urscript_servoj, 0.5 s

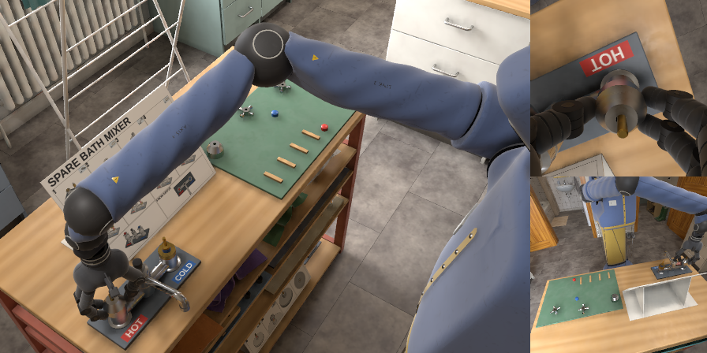R joints 107 -14 -116 69 -66 25 117, 778 313 87, 0 1 -100, 53 85 1, 40, tips 0 -32 175, 15 31 177, -15 30 177. Torso joints 689. Base. Camera 175 694 1192, 33 -58 -74, -88 -48 -1
servoj([1.8616, -0.2401, -2.0241, 1.2095, -1.1562, 0.4422, 2.0444])
rq_move(188)
set_thumb([0.000, -0.032, 0.175])
set_index([0.015, 0.031, 0.177])
set_middle([-0.015, 0.030, 0.177])
set_torso([0.689])
set_base([0.000, 0.000, 0.0000])

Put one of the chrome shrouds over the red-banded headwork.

servoj([1.8574, -0.2390, -2.0241, 1.2119, -1.1547, 0.4370, 2.0458])
rq_move(213)
set_thumb([0.000, -0.017, 0.171])
set_index([0.015, 0.018, 0.174])
set_middle([-0.015, 0.017, 0.174])
set_base([0.000, 0.000, -0.0002])
